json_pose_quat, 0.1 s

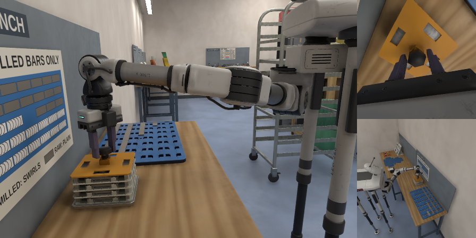R 783 306 127, 0 0 -100, -43 -90 0, 45. Base. Camera 462 926 377, 17 -95 -24, -99 -17 -3
{"arm": {"position": [0.783, 0.306, 0.127], "rotation": [0.000, 0.976, -0.218, 0.002], "gripper": 0.045}, "base": [0.000, 0.000, 0.000]}

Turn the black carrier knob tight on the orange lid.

{"arm": {"rotation": [0.000, 1.000, 0.024, 0.002]}}
